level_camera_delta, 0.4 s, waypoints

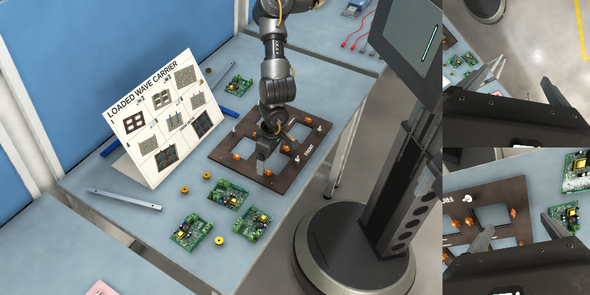R 141 962 852, 0 100 0, -54 0 -84, 98. L 359 564 369, 0 100 0, 22 0 -97, 110. Base. Camera 1049, -1 73 69, 100 1 0

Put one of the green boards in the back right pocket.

R498500500500500500500 L498500500500500500500 B572501511
